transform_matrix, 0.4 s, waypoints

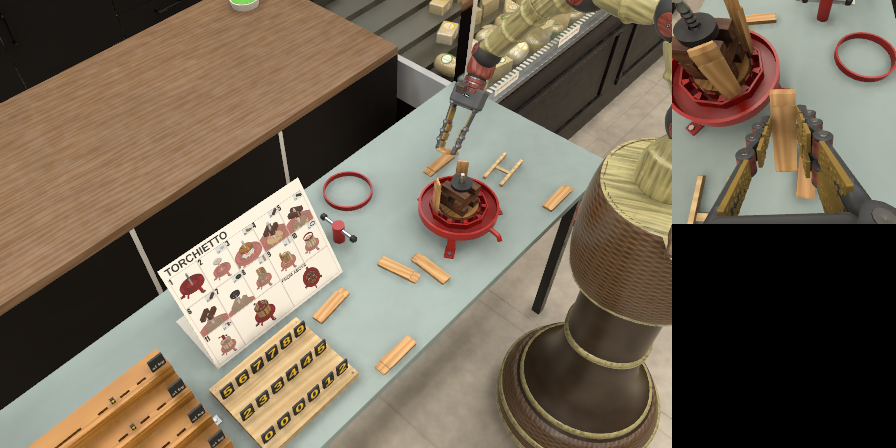R 595 -127 130, 13 64 -76, 98 -19 0, 31. Base. Camera 250 1228 1415, 31 -57 -76, -91 -42 -5
matrix: 0.144 0.981 0.130 0.595 0.742 -0.194 0.642 -0.127 0.655 0.005 -0.756 0.130; gripper: 0.031
base: 0.000 0.000 0.000

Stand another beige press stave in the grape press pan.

matrix: 0.080 0.938 0.338 0.501 0.223 -0.348 0.911 -0.094 0.972 0.003 -0.237 0.178; gripper: 0.021
